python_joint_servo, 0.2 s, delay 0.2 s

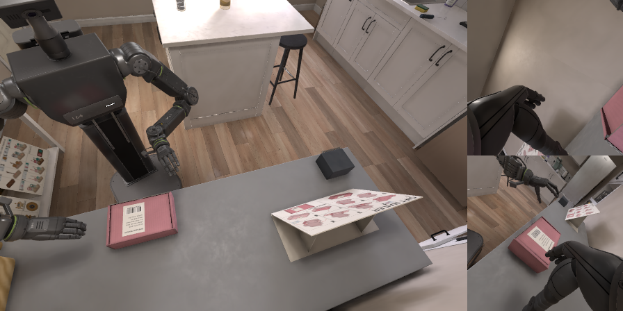R joints 53 70 -53 113 97 -67 -32, 451 -247 982, -2 -6 -100, 37 93 -6, 81, tips 13 -11 103, 18 89 104, 3 90 106, -11 90 102, -24 88 86. L joints -1 39 -46 132 -67 -52 74, 453 120 972, 88 2 -47, -47 18 -87, 81, tips 13 10 103, 18 -89 104, 4 -89 105, -10 -90 102, -23 -87 86. Torso joints 742. Base. Camera 867 42 1689, -40 37 -84, 60 80 7
right.servo_j([0.927, 1.213, -0.926, 1.969, 1.684, -1.170, -0.564])
right.gripper.move(0.081)
right.move_thumb(0.013, -0.011, 0.103)
right.move_index(0.018, 0.089, 0.104)
right.move_middle(0.003, 0.090, 0.106)
right.move_ring(-0.011, 0.090, 0.102)
right.move_little(-0.024, 0.088, 0.086)
left.servo_j([-0.015, 0.682, -0.800, 2.297, -1.177, -0.906, 1.293])
left.gripper.move(0.081)
left.move_thumb(0.013, 0.010, 0.103)
left.move_index(0.018, -0.089, 0.104)
left.move_middle(0.004, -0.089, 0.105)
left.move_ring(-0.010, -0.090, 0.102)
left.move_little(-0.023, -0.087, 0.086)
torso.move(0.742)
base.move(0.000, 0.000, 0.000)

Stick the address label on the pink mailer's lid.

right.servo_j([0.919, 1.250, -0.915, 1.973, 1.717, -1.181, -0.591])
left.servo_j([-0.015, 0.680, -0.801, 2.297, -1.176, -0.907, 1.290])
left.move_index(0.018, -0.089, 0.105)
left.move_little(-0.023, -0.088, 0.086)
